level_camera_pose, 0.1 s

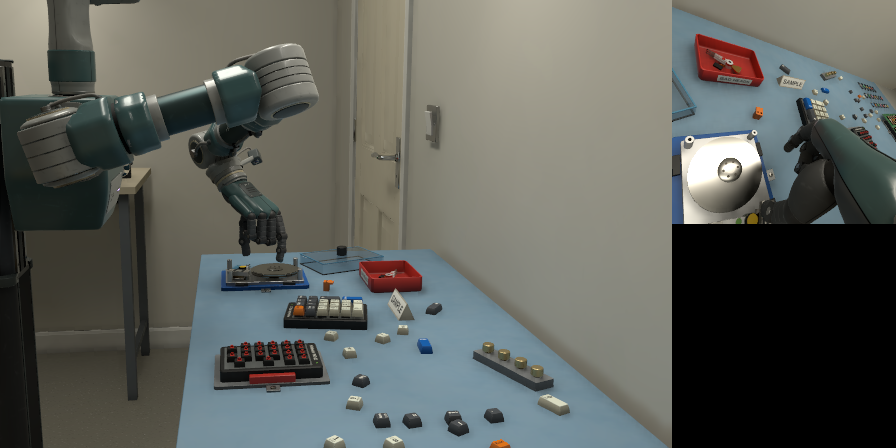R -137 325 1342, 2 100 1, 82 -1 -57, 44, tips 15 8 124, 15 89 125, 6 44 74, -10 40 66, -21 39 59. Base. Camera 1246, 0 20 98, 100 -1 0
R466581586502600501582499443044t500500500i500500500m500500500r500500500l500500500 B500500500

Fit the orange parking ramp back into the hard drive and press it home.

R475581585502600501557500418026t500515500i500487500
